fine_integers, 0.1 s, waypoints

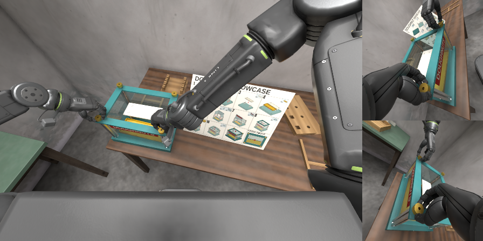R 362 75 212, 0 2 -100, 59 80 1, 17, tips 11 23 105, 20 54 105, 5 51 104, -8 34 52, -17 33 47. L 414 336 208, -1 2 -100, -54 84 2, 17, tips 14 -24 104, 20 -53 105, 5 -55 105, -8 -34 52, -18 -33 47. Base. Head 0 58. Camera 121 1 667, 52 0 -85, 0 -100 0
36174,7475,21179,-9824,-29796,-231,1697,1051,2293,10456,1990,5375,10492,511,5125,10409,-817,3407,5241,-1739,3308,4721,41417,33556,20794,8772,-30085,-370,1741,1396,-2421,10408,2004,-5335,10520,523,-5511,10497,-809,-3365,5205,-1753,-3281,4679,0,0,0,2,10184

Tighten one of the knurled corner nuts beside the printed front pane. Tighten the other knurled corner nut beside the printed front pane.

36053,7299,21037,-17525,-26055,38,267,1473,3979,9955,1882,4902,10332,533,4659,10178,-812,3400,4959,-1742,3308,4504,41603,33345,20983,-4121,-31089,-6,307,1289,-3740,9997,1885,-4718,10339,518,-4812,10205,-808,-3362,4982,-1771,-3381,4412,-21,22,10,-47,10115
